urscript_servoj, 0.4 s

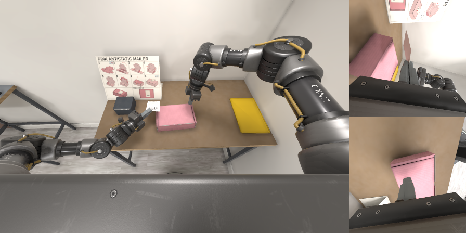R joints 91 12 -106 79 -69 7 62, 571 -93 155, -1 10 -99, -99 -10 0, 0. L joints 39 49 -98 119 42 -22 -50, 501 145 161, 80 -57 -17, 14 -10 98, 0. Torso joints 818. Base. Head 0 57. Camera 120 0 700, 54 0 -84, 0 -100 0
servoj([1.5826, 0.2146, -1.8502, 1.3757, -1.2096, 0.1169, 1.0734]) # right
rq_move(255) # right
servoj([0.6894, 0.8597, -1.7140, 2.0765, 0.7410, -0.3790, -0.8736]) # left
rq_move(254) # left
set_torso([0.818])
set_base([0.000, 0.000, 0.0000])
set_head([0.0011, 1.0010])

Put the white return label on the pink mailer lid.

servoj([1.5817, 0.2153, -1.8503, 1.3760, -1.2087, 0.1164, 1.0729]) # right
servoj([0.6278, 0.5510, -1.6756, 2.0256, 0.8601, -0.5669, -1.0958]) # left
rq_move(255) # left
